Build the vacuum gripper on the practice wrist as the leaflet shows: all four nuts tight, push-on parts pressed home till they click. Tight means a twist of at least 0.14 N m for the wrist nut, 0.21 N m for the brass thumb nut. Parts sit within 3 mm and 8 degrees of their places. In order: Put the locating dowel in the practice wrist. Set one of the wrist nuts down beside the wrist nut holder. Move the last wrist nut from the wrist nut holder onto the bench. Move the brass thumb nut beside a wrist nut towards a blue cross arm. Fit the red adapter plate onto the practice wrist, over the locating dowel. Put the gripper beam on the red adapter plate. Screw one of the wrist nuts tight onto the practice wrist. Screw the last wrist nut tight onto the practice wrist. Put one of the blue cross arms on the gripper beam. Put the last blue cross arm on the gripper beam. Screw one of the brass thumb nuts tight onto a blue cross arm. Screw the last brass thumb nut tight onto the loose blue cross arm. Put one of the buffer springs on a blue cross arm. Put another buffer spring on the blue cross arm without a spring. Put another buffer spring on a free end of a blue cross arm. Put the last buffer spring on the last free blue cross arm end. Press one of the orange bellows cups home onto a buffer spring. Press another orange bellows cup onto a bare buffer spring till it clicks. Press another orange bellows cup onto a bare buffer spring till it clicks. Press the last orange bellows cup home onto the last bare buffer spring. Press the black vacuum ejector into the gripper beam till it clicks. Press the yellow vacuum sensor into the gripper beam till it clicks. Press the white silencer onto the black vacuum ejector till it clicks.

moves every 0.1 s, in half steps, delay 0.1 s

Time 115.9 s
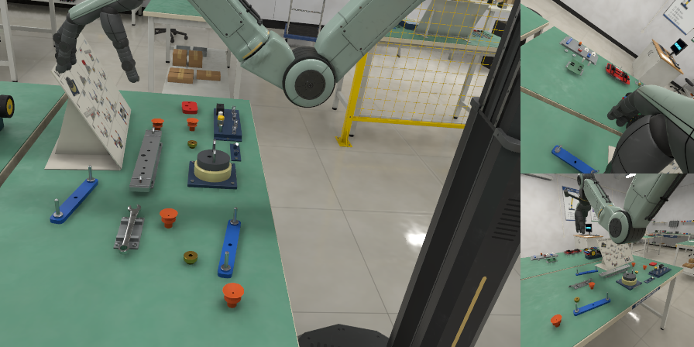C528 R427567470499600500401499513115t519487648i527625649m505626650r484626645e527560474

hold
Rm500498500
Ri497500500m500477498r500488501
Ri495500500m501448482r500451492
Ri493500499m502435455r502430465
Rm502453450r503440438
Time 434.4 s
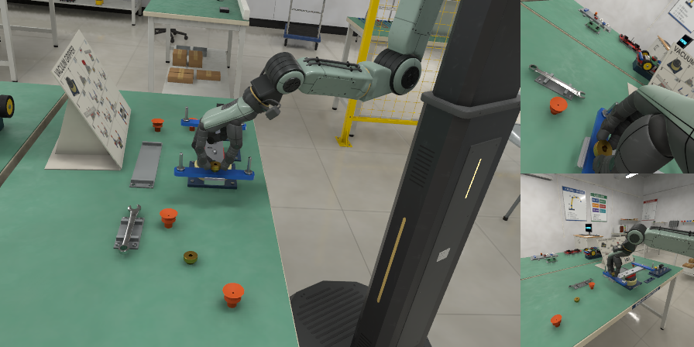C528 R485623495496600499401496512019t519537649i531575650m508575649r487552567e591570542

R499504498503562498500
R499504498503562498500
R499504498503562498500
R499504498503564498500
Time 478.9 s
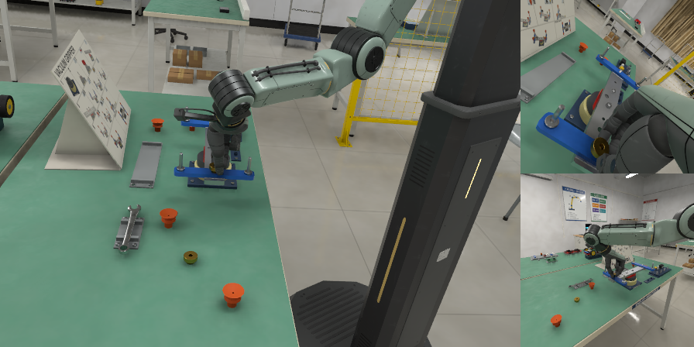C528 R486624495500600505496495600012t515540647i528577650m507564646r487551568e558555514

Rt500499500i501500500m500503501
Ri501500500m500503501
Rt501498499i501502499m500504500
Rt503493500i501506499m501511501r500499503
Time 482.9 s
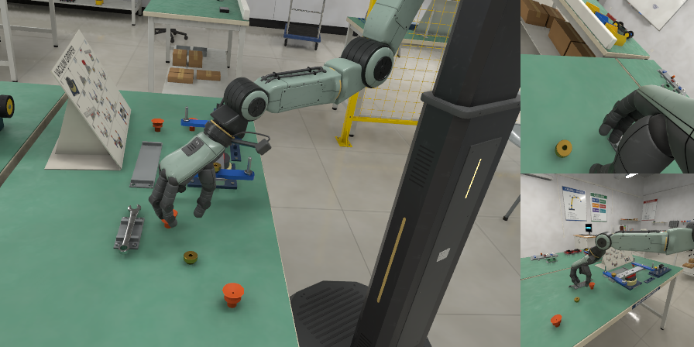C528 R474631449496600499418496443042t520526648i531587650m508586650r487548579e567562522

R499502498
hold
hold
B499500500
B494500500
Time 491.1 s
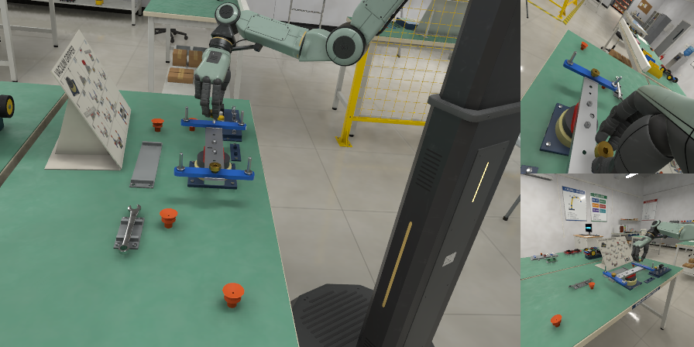C528 R477616561499600495477495403019t520534649i531571650m508573650r487552567e559559563

R500518531
hold
Rt503517495i498492497m499491497
R502498499503498501500t503515496i498493497m500492497
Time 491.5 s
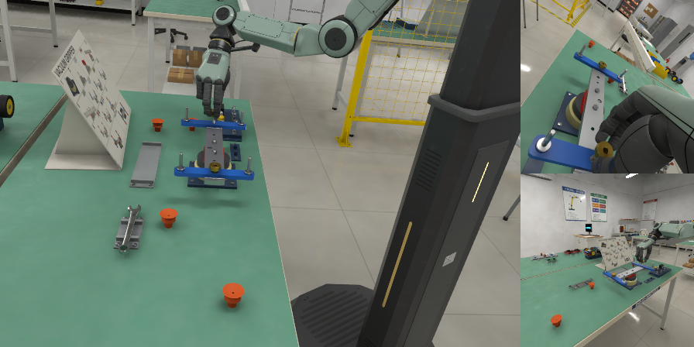C528 R477619566499600495479495402019t520534649i531571650m508573650r487552567e557557565

Rt503514496m500493497
R500500500i498493498
R500504500t501514496
R501512502500502500500
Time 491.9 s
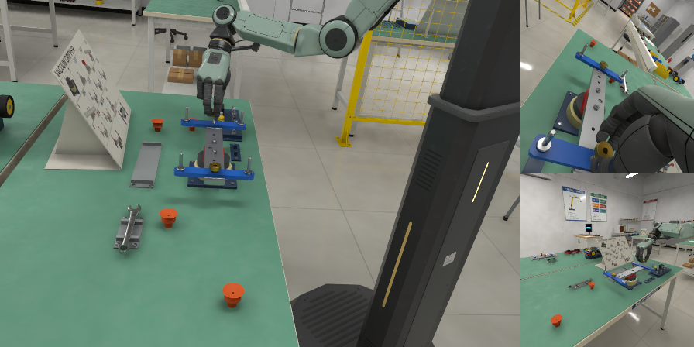C528 R478619566499600496480496402019t521534649i531572650m508572650r487552567e557557565

R504516502
R504516502
R501512502
hold
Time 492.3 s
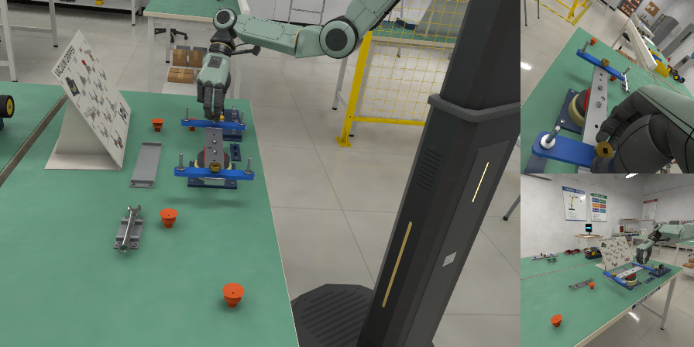C528 R478622567499600496479496402019t521534648i530572650m508573650r487552567e557557565

Rt500516496i499492497
Rt501518495i499491497m499491497
Rt501515496i499492497m499492497
R502500499500512500500
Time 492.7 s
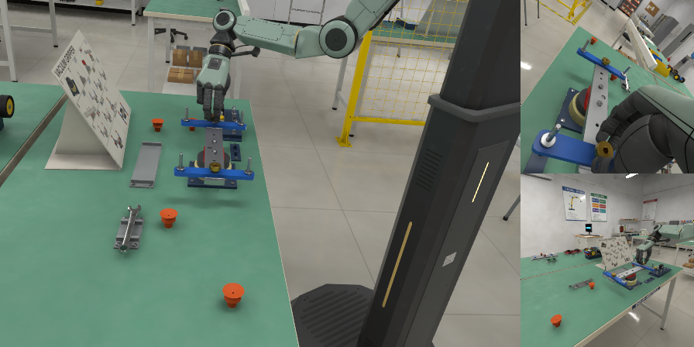C528 R478623567499600496479496402019t520535648i531572650m508573650r487552567e557558565

R502502499500538500500
R500502500500558500500t501513497i499493498
R500500500500564500500t501515496i498492498
R502500499500564500500t501517495i498491497m500491496
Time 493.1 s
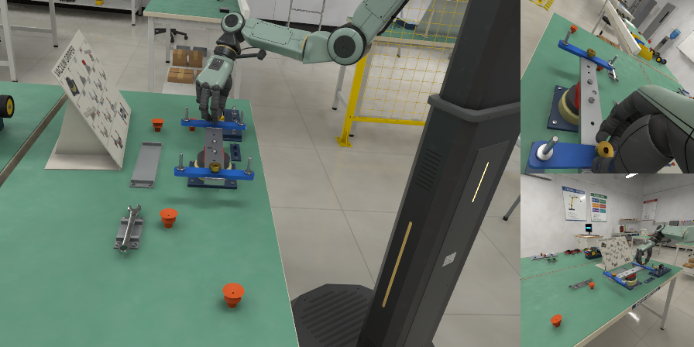C528 R478623567499600496455496411019t520535648i531572650m508573650r487552567e565562562

R500502500500564500500t502519495i498490497m500490496
R500502500501564502500
R500502500501564502500
R500502500501562502500
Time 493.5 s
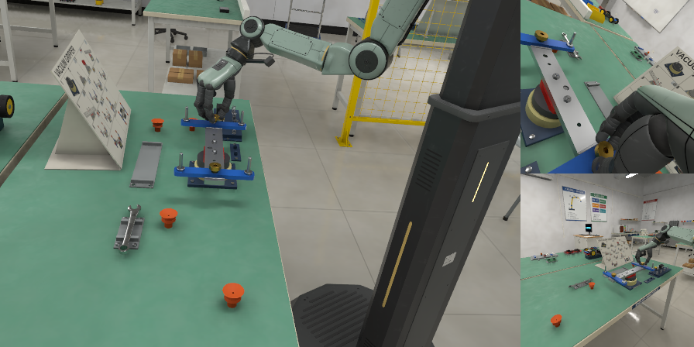C528 R478623567497600497418496442019t520535648i531571650m508573650r487552567e579567555

R500502500500560500500
R500502500500558500500
R500502500503554501500
R500502500503552501500
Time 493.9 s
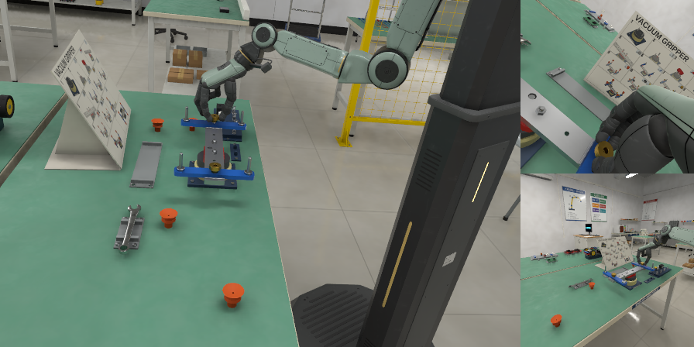C528 R477623567496600499401496485019t520535648i531571650m508573650r487552567e589570548

R500504500500552500500
R500504500500550500500
R500504500502550499500
R500504500502552499500
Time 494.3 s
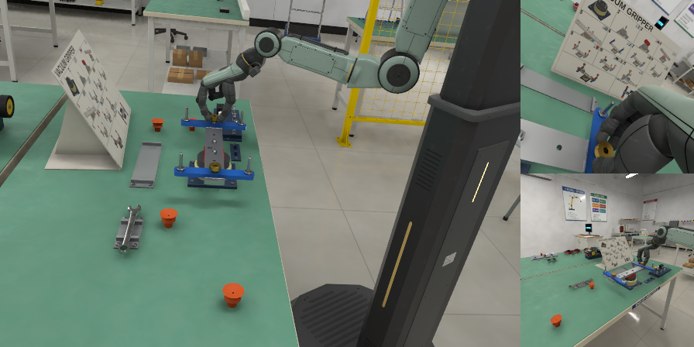C528 R477623567496600501404496529018t520535648i531571650m508573650r487552567e594570545

R501504502502552499500
R501504502502552499500
R500504500501554497500
R500504500499558498500
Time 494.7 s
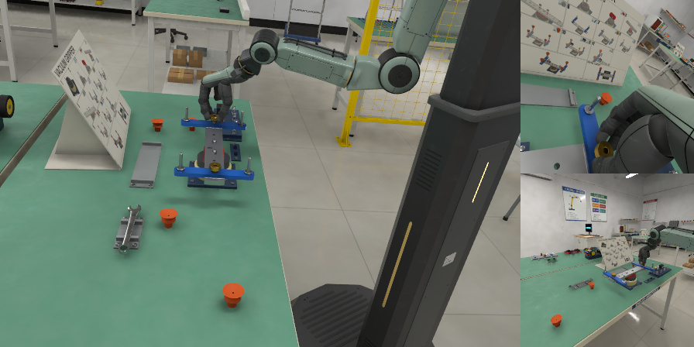C528 R477623567496600503423495564018t520535649i531571650m508573650r487552567e590570544

R501504502499562498500
R501504502501564497500
R500504500501564497500
R500504500501564497500
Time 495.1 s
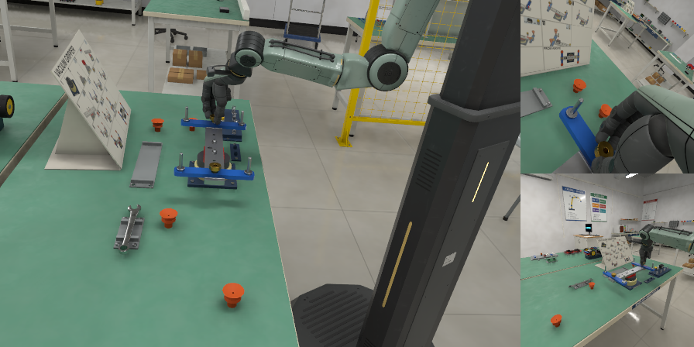C528 R477623567497600503456496589018t520534649i531571650m508573650r487552567e582569543

R501504502501562497500
R501502502501562497500
R500502500500564496500
R500504500498564497500
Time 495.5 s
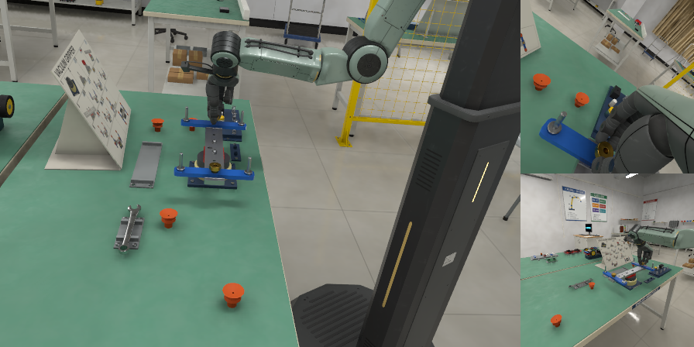C528 R477623567498600505502495600018t520534649i531571650m508573650r487552567e567564541

R501502502499564498500
R501502502499564498500
R501502502498564497500
R501502502498548497500
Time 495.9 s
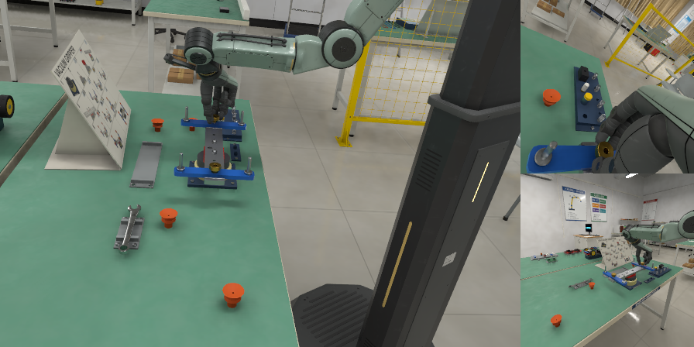C528 R477623567500600504550496587018t519534649i531571650m508573650r487552567e550556541

R500500500498522497500
hold
Rt504520494
R502502499500500500500t504514496i499494497m500493497
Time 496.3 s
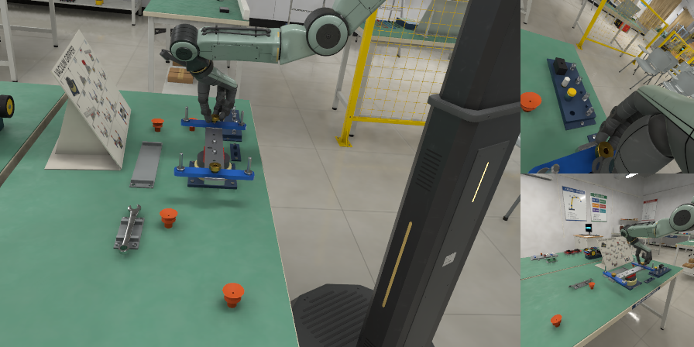C528 R477623567503600503567496574018t519534649i531571650m508573650r487552567e542551542

hold
Rt503515496m499492497
R500500500t501508498i499496499m499496498
R501498497t499500500i500500501m500500501
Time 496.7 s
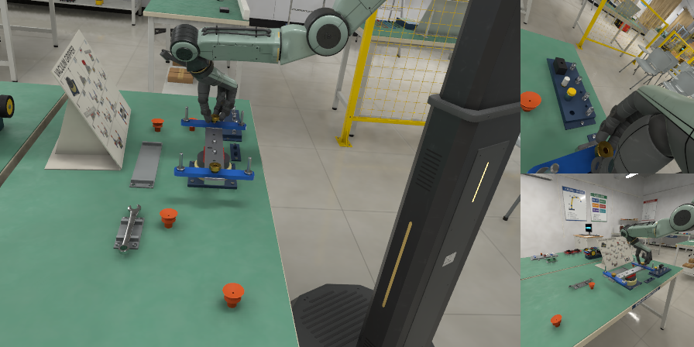C528 R477623567502600503567496574019t521534648i531571649m508573650r487552567e543551542

R500498496t499499500m501501500
Ri499500500
R501500497500484500500t500499500i499500499m500500499
R501500497500460500500t500499500i499500499m500501499
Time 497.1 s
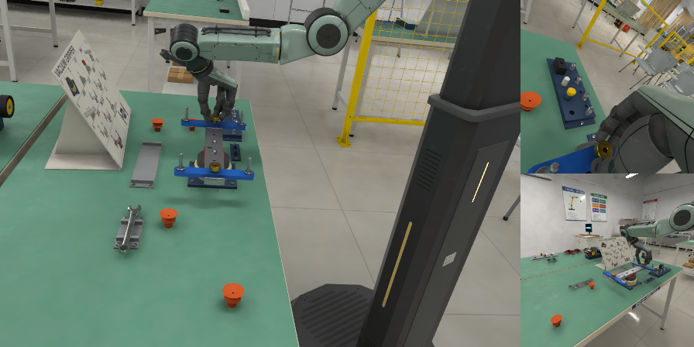C528 R477623567503600503567496574022t520533649i532573651m509575651r487552567e543551542

R502500499498444501500t500495500i500504499m500505499r500500501
R502500499498438501500t500494500i500510499m500510499r500498505
R502500499501438502500t500496500i500510499r500498506
R502502499501436502500t499500500i500506500m500503500r500499506
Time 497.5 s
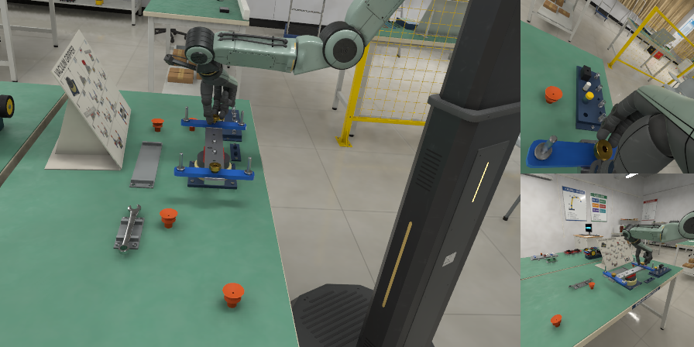C528 R478623567502600503535496594031t520529649i531578650m509580650r487551569e555559540

R500502500501436502500i500500501r500499506
R501500502501438502500t500502500r500499506
R503500501499438503500t500501500r500498505
R503500501499438503500
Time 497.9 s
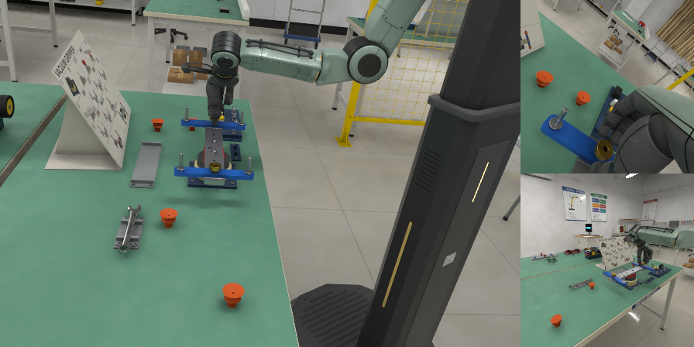C528 R478623567500600504487496599035t519529649i531583650m509583650r487549577e571566541

R501500502501438502500
R501500502501438502500
R500500500498438501500
R501500502498438501500
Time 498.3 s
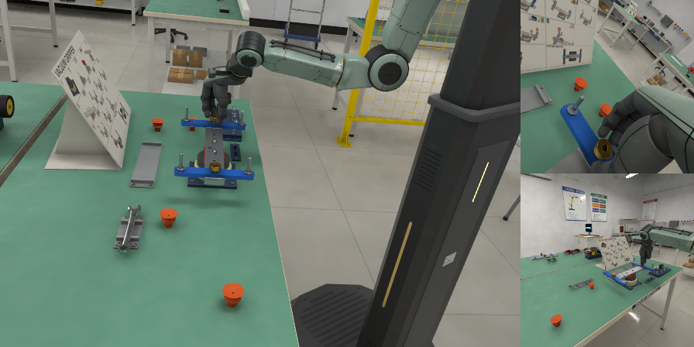C528 R478623567498600504443496582035t519529649i531583650m509583650r487548580e586569543

R501500502499442503500
R501500502499446503500
R499500503499448503500
R499500503498448501500
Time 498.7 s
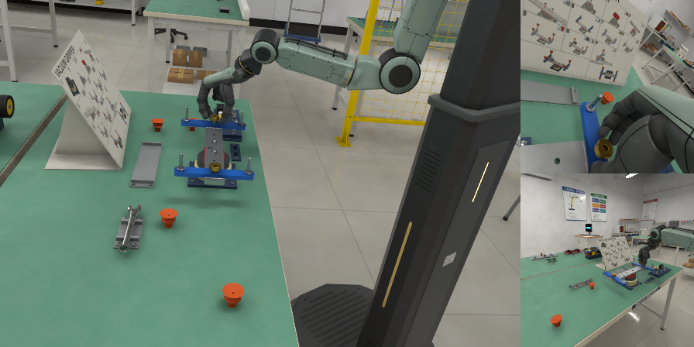C528 R478623567497600503413496549035t519529649i531583650m509583650r487548580e593570545

R501498502498450501500
R500498500498450501500
R498500501498450501500
R499500503498450501500
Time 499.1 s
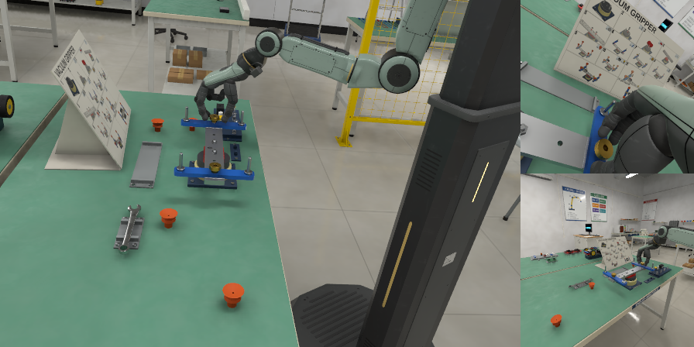C528 R478623567496600501400496507035t519529649i531583650m509583650r487548580e593570547

R501500502498448501500
R499498503498444501500
R499500503500442500500
R498500501500440500500
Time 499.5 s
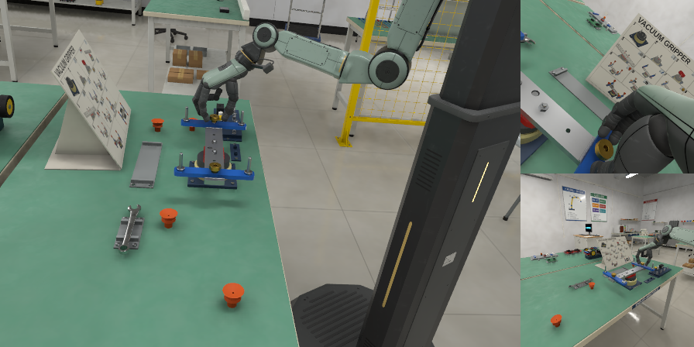C528 R478623567496600499404496471035t519529649i531583650m509583650r487548580e588569550

R498500501499438498500
R499498503499436498500
R499498503499436498500
R499500503499438498500
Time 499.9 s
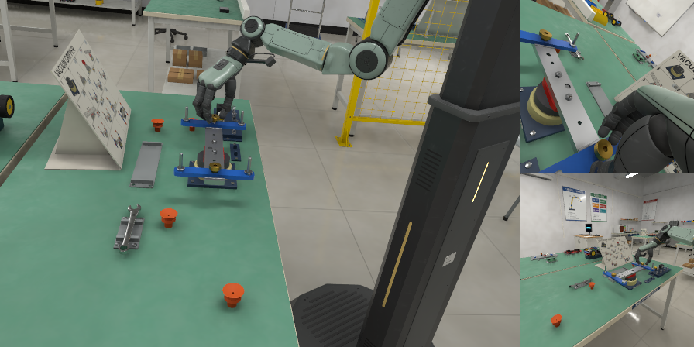C528 R478623567496600498428496430035t519529649i531583650m509583650r487548580e576566557

R498498501499438498500
R500498500499438498500
R500498500499438498500
R498500501501438497500
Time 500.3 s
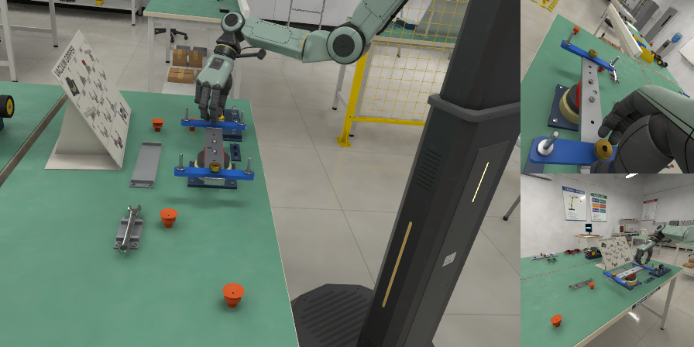C528 R478623567498600496475495403035t519529649i531583650m509583650r487548580e557557565

R497500499501438497500
R499498498502438499500
R500498500502438499500
R499498498502438499500
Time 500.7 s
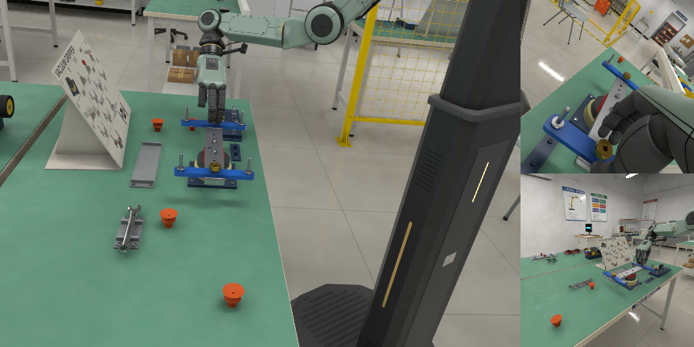C528 R478623567500600496517496401035t519529649i531583650m509583650r487548580e545549568

R497498499500440500500
R500498500501440497500
R500498500501460497500
R499498498502486499500
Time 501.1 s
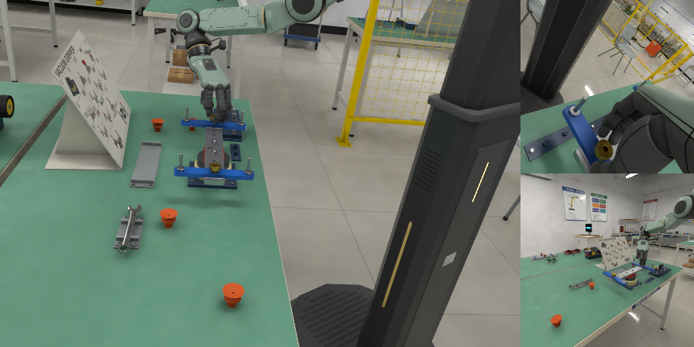C528 R477623567503600496563495422035t519529649i531583650m509583650r487548580e528534567

hold
hold
R501500502500500500500
hold
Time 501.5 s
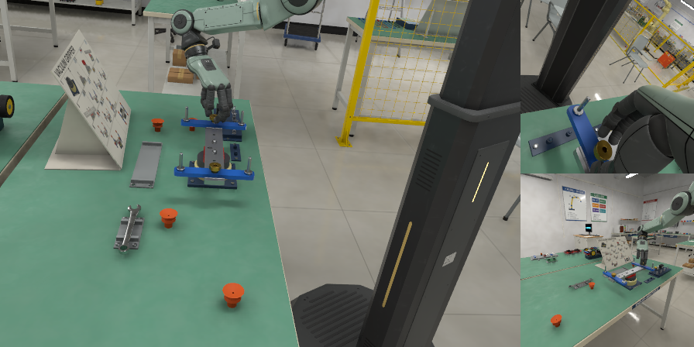C528 R477623567503600497565496424035t519529649i531583650m509583650r487548580e527534567

Rt500502500i500496500m500498500
Rt500505500i500494500m500496500
Ri500494499m500496500
Rt500504500i500494499m500495500
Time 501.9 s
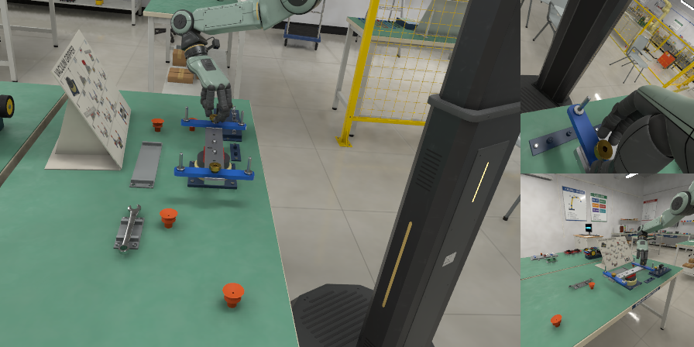C528 R477623567503600497565496424030t520531649i531580650m509581650r487548580e527533567

Rt500504500i500494500m500495500
Rt500504500i500501500m500495500
Rt500501500i499500500m500499500
Rt500507498i499496499m499497499r500501498
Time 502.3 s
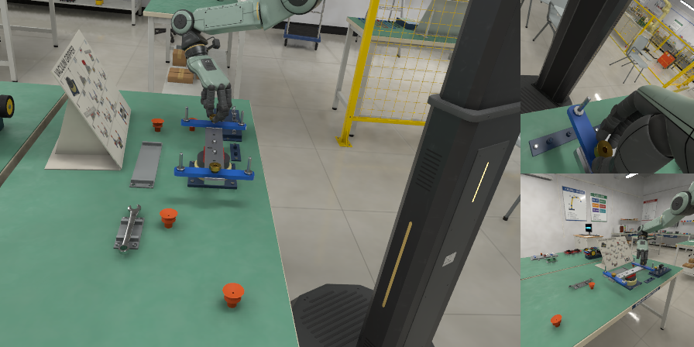C528 R477623567503600497565496424022t520535649i531576650m509576650r487548580e527533567

Rt501513496i499492498m499494497r500500496
hold
R500500500500510500500t501512497i499492498m500493498r500500496
R500500500500534500500t501512497m500493498r500500497
R500500500500554500500r500500497
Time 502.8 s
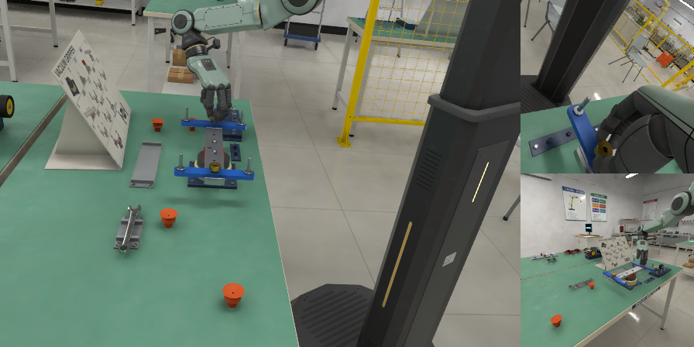C528 R477623567503600497563496422019t520537648i531574650m508576650r487548575e528534567

R501500502500562500500t501514496i498492497m499492497r500501497
R501500502501564502500t501516495i498491497r500501497
R501502502501562502500t502518495i498490497m500491497r500501497
R500500500500562500500m500491496r500501497
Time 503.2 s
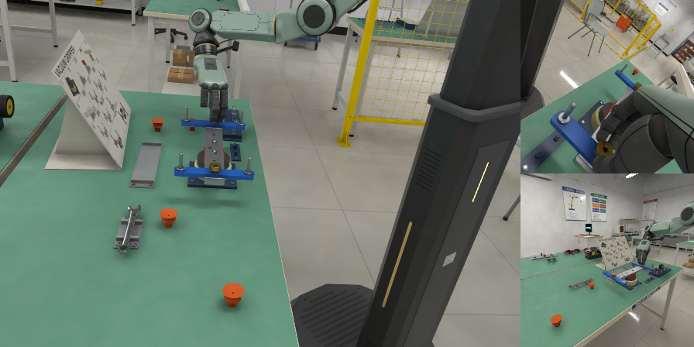C528 R478623567501600497517496401019t519537648i531574650m508576650r487549571e546550567

R501500502498564501500
R501502502498562501500r500501498
R500502500500562500500
R500502500501562502500
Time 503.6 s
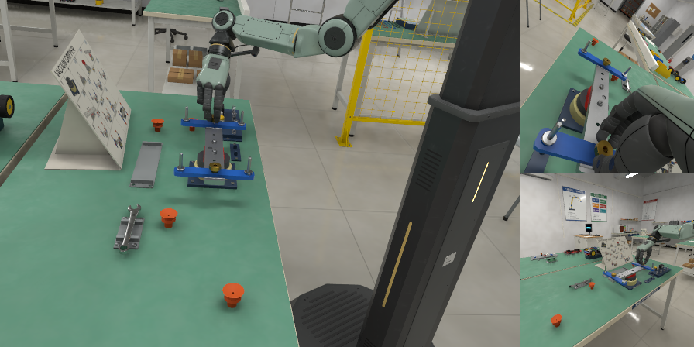C528 R478623567500600496475496403019t520537648i531574650m508576650r487550568e558558565

R501502502501562502500
R500502500500562500500
R500502500500562500500
R500502500501562502500
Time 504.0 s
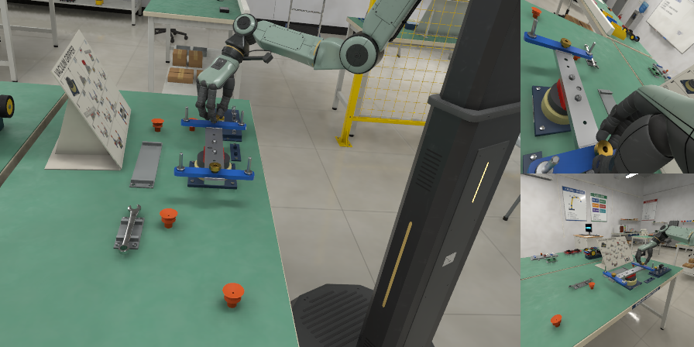C528 R478623567498600497428496431019t520537648i531574650m508575649r487551568e576567556

R500502500503562501500
R500504500502560499500
R500504500500558500500
R500504500501556502500t500517495r500501500
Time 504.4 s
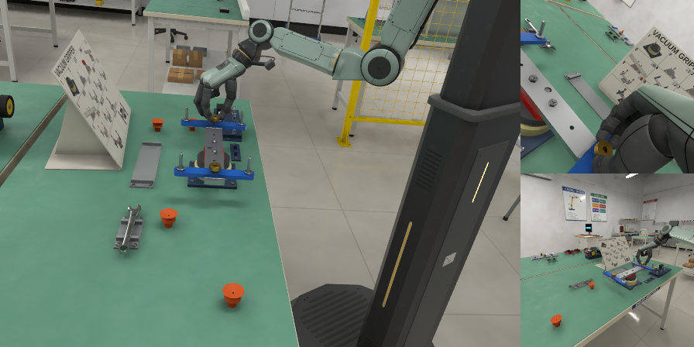C528 R478623567497600498404496471019t520537648i531574650m508575649r487551568e588570549

R501504502503554501500
R501504502502552499500
R500504500502550499500
R501504502502550499500
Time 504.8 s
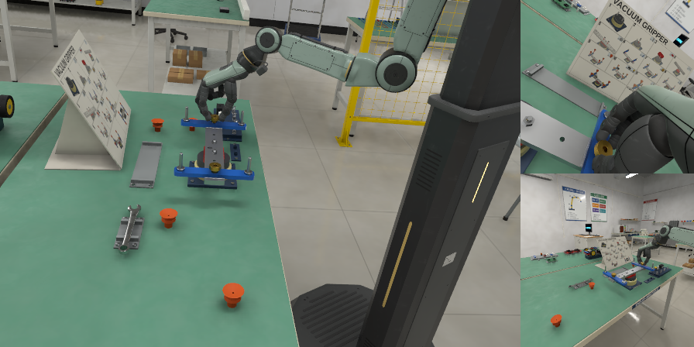C528 R478623567496600500400496507019t520537648i531574650m508575649r487551568e593570546

R501504502500550500500
R501504502500550500500
R501504502501552497500
R501504502501554497500
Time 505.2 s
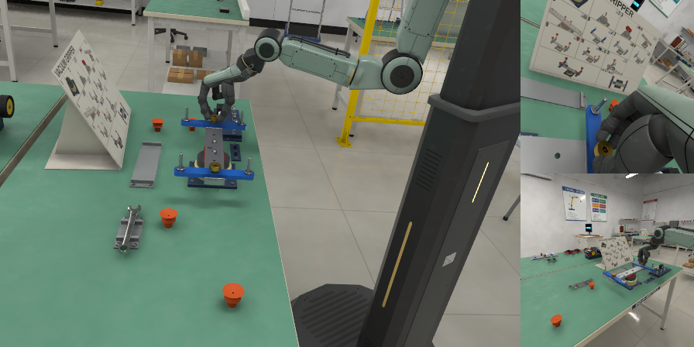C528 R478623567495600501410495544019t520537648i531574650m508575649r487552568e595570545

R501504502501558497500
R501504502501560497500
R501504502501562497500
R503504501501562497500
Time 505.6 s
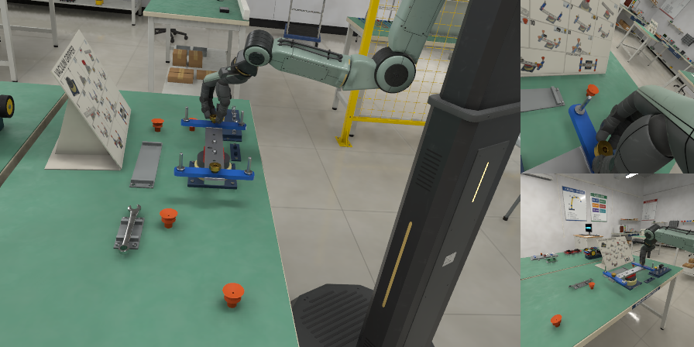C528 R478623567496600503437496578019t520537649i531574650m508575649r487552568e588570544

R503504501501562497500
R501504502500564496500
R501504502500564496500
R503504501501562497500
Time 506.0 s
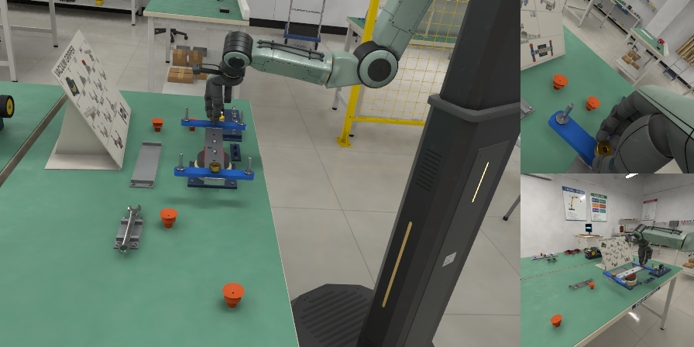C528 R477623567498600504481496598019t520536649i531573650m508575649r487552568e574567542

R503504501499562498500
R503504501498562497500
R502502499498562497500
R502502499498562497500m500493498
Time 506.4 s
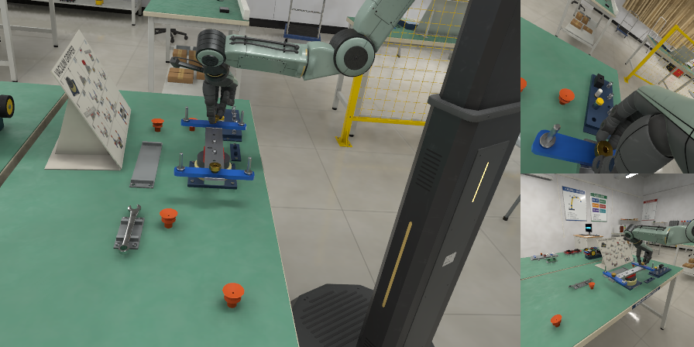C528 R477623567500600504534496594019t519537649i531573650m508575649r487552568e554558540

R500502500498562497500
R503502501499546498500
R503502501499520498500
hold
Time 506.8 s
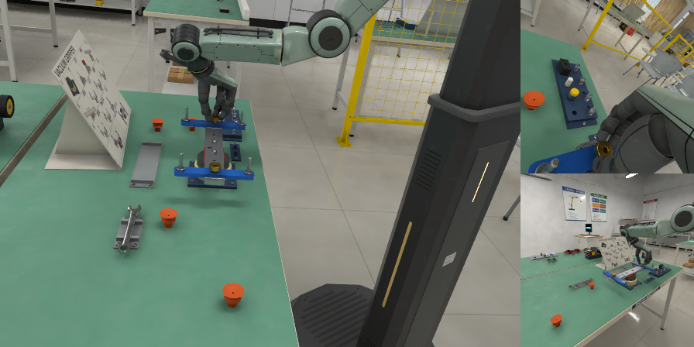C528 R477623567502600504566496575019t519537648i531573650m508575650r487552568e543552542

hold
Rt501513496i499493498m500494498
R502502499t500504499i500498499m500498499
R502502499500498500500t500499500i500501500m500501500
R502502499500492500500
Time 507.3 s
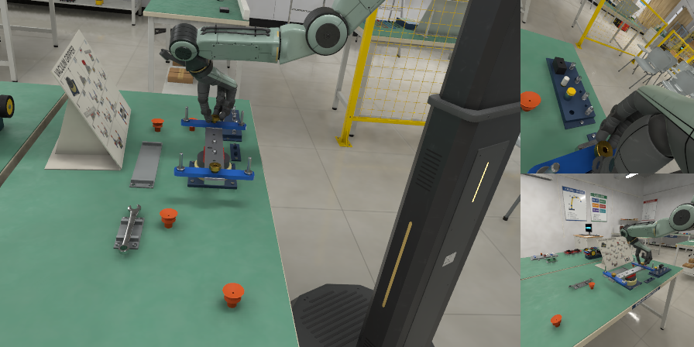C528 R477623567503600503568496573020t519535649i532574650m509575650r487552568e542551542

R502502499500472500500i499501500m500501500
R502502499500450500500t499500500i500501500m500501500
R502500499498438501500t499498500i500504500m500504500
R502500499498436501500t500494500i500508500m500506500r500498504
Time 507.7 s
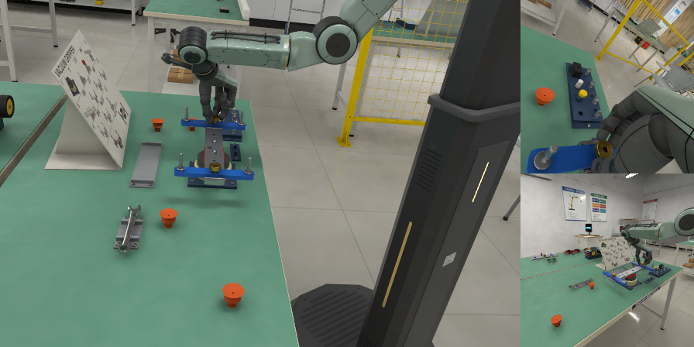C528 R477624567502600504546496588024t519534649i531576650m509577650r487552568e549555541

R502500499501436502500i499508500r500499506
R500500500501436502500t501497500i500504500r500499506
R500500500499436503500r500499507
R500500500499436503500t500501500i500499500r500499506
